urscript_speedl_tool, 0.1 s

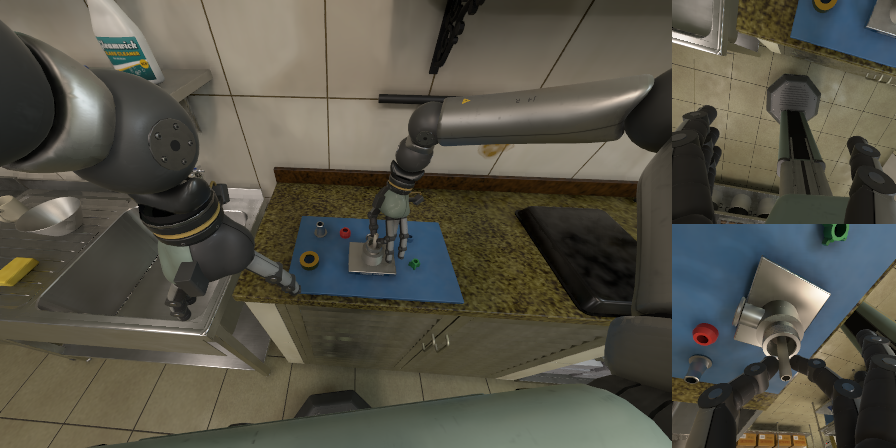R 113 477 390, -23 95 -20, 46 -7 -89, 9, tips 0 -14 145, 23 78 145, 0 13 146, -23 82 144. L -138 306 146, 0 100 0, 99 0 10, 126, tips 0 76 145, 23 -74 147, 0 -74 147, -23 -74 147. Base. Camera 609, 0 74 67, 100 0 0

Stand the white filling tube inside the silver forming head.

speedl(in_tool([-0.016, 0.016, -0.071, 0.00, 0.00, 0.00]), a=5) # right
rq_move(236) # right
set_thumb([0.000, -0.015, 0.005]) # right
set_index([0.000, 0.000, 0.000]) # right
set_middle([0.000, 0.011, -0.004]) # right
set_ring([0.000, 0.000, 0.000]) # right
speedl(in_tool([0.000, 0.000, 0.000, 0.00, 0.00, 0.00]), a=5) # left
rq_move(0) # left
set_thumb([0.000, 0.000, 0.000]) # left
set_index([0.000, 0.000, 0.000]) # left
set_middle([0.000, 0.000, 0.000]) # left
set_ring([0.000, 0.000, 0.000]) # left
set_base([0.000, 0.000, 0.00])
